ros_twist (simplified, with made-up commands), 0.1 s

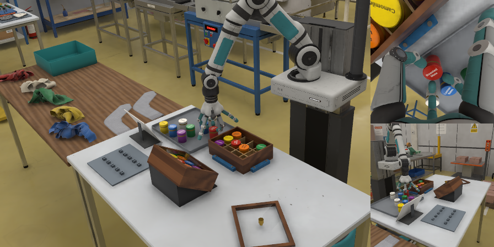R 412 -249 52, 0 0 -100, -10 -100 0, 46, tips 0 -31 133, 112 -36 130, 18 25 133, -18 25 133, -112 -36 129. Base. Camera 1601 1039 1044, -55 -69 -48, -74 66 -10

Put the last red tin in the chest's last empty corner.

twist: {linear: {x: -0.004, y: 0.000, z: -0.001}, angular: {x: 0.00, y: 0.00, z: 0.00}}
gripper: {position: 0.046}
thumb: {thumb_x: 0.000, thumb_y: 0.000, thumb_z: 0.000}
index: {index_x: 0.000, index_y: 0.000, index_z: 0.000}
middle: {middle_x: 0.000, middle_y: 0.000, middle_z: 0.000}
ring: {ring_x: 0.000, ring_y: 0.000, ring_z: 0.000}
little: {little_x: 0.000, little_y: 0.000, little_z: 0.000}
cmd_vel: {linear: {x: 0.000, y: 0.000}, angular: {z: 0.00}}
